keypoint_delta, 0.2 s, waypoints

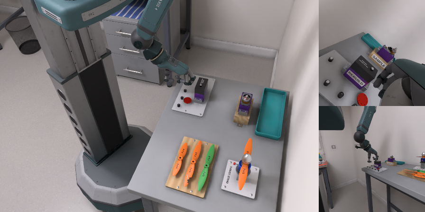R 30 765 789, 6 100 1, 94 -5 -34, 26, tips 16 19 107, 16 76 108, 6 44 74. Base. Camera 844, -5 75 66, 100 6 0

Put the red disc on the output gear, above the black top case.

R493523503507500491499498496t500503499i500495498m500499499 B500500500
